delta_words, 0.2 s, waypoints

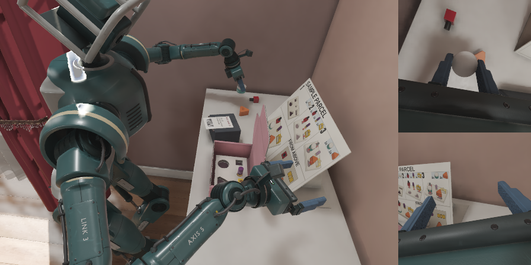R 274 495 416, 92 17 37, 37 0 -93, 110. L 231 638 1103, 43 90 6, 14 0 -99, 40. Base. Camera 764, 3 65 76, 100 -5 0

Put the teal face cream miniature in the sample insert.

R right 0 L left 14 down 2 near 55 cw 2 close 9 B500500500
